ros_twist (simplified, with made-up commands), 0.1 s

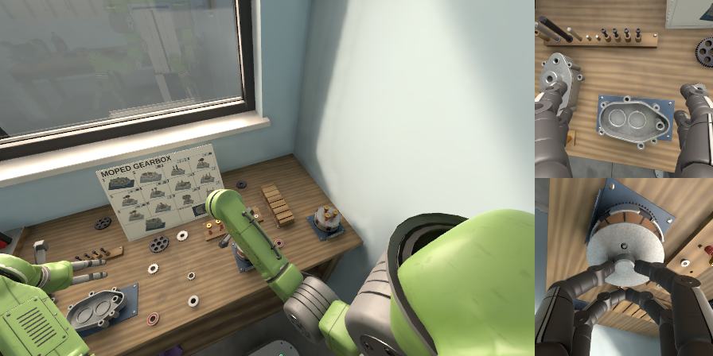R 459 -129 114, 9 -27 -96, 89 45 -5, 20, tips 18 -17 147, 18 19 146, -18 7 143, -18 -4 143. L 512 393 165, 40 14 -91, 3 -99 -15, 126, tips 18 74 147, 18 -74 147, -18 -74 147, -18 74 147. Base. Camera 107 -32 778, 64 -28 -72, -41 -91 0

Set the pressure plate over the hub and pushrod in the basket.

right_twist: {linear: {x: 0.000, y: 0.000, z: 0.000}, angular: {x: 0.00, y: 0.00, z: 0.00}}
right_gripper: {position: 0.005}
right_thumb: {thumb_x: 0.000, thumb_y: 0.000, thumb_z: 0.000}
right_index: {index_x: 0.000, index_y: 0.000, index_z: 0.000}
right_middle: {middle_x: 0.000, middle_y: 0.000, middle_z: 0.000}
right_ring: {ring_x: 0.000, ring_y: 0.000, ring_z: 0.000}
left_twist: {linear: {x: 0.000, y: 0.000, z: 0.000}, angular: {x: 0.00, y: 0.00, z: 0.00}}
left_gripper: {position: 0.126}
left_thumb: {thumb_x: 0.000, thumb_y: 0.000, thumb_z: 0.000}
left_index: {index_x: 0.000, index_y: 0.000, index_z: 0.000}
left_middle: {middle_x: 0.000, middle_y: 0.000, middle_z: 0.000}
left_ring: {ring_x: 0.000, ring_y: 0.000, ring_z: 0.000}
cmd_vel: {linear: {x: 0.000, y: 0.000}, angular: {z: 0.00}}
